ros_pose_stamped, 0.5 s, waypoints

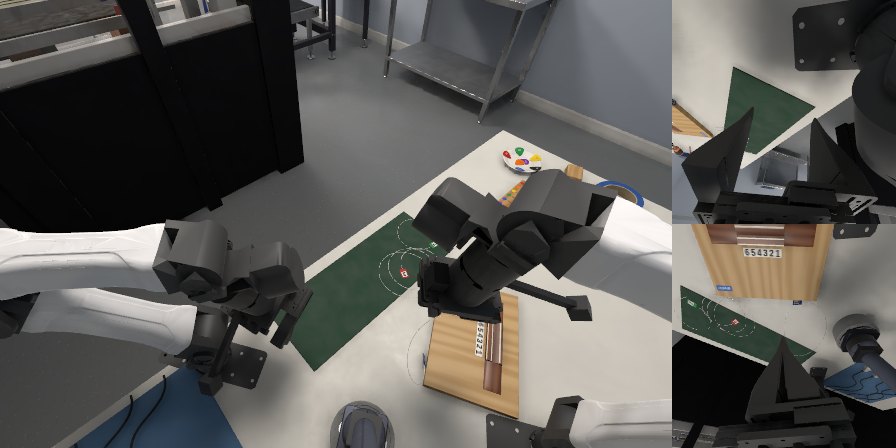R 173 -114 179, 8 16 -98, -98 -14 -10, 0. L 110 193 80, 33 -17 -93, 31 95 -6, 75. Camera -85 20 642, 63 16 -76, 25 -97 0
right_pose: {position: {x: 0.1734, y: -0.1136, z: 0.1788}, orientation: {x: -0.755, y: 0.650, z: 0.022, w: 0.087}}
right_gripper: {position: 0.0000}
left_pose: {position: {x: 0.1103, y: 0.1927, z: 0.0801}, orientation: {x: 0.148, y: 0.971, z: -0.060, w: 0.177}}
left_gripper: {position: 0.0750}

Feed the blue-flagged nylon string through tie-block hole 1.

right_pose: {position: {x: 0.1776, y: -0.1507, z: 0.2246}, orientation: {x: -0.742, y: 0.633, z: 0.008, w: 0.221}}
left_pose: {position: {x: 0.1102, y: 0.1923, z: 0.0804}, orientation: {x: 0.144, y: 0.972, z: -0.060, w: 0.177}}
